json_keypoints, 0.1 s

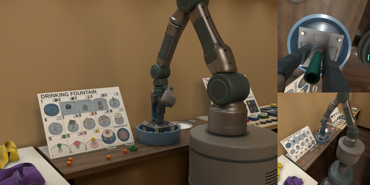R 432 -37 101, 0 0 -100, -96 27 0, 39. Base. Camera -619 1073 470, 73 -67 -14, -68 -74 -1
{"arm": {"points": [432.2, -37.1, 221.1, 460.6, -44.6, 101.1, 404.1, -28.6, 101.1]}, "base": [0.0, 0.0, 0.000]}

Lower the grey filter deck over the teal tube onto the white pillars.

{"arm": {"points": [432.3, -37.1, 221.1, 462.5, -45.1, 101.1, 402.2, -28.0, 101.1]}, "base": [0.0, 0.1, 0.000]}
